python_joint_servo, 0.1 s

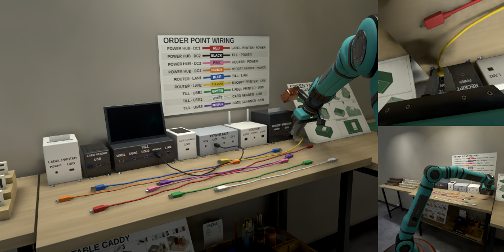R joints 31 24 83 29 47 -53, 893 -417 51, 57 6 -82, -11 99 0, 14. Camera -97 413 330, 93 -32 -19, -34 -94 -5
arm.servo_j([0.548, 0.426, 1.454, 0.503, 0.818, -0.927])
arm.gripper.move(0.014)

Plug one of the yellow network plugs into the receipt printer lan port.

arm.servo_j([0.539, 0.448, 1.420, 0.493, 0.824, -0.908])
arm.gripper.move(0.000)
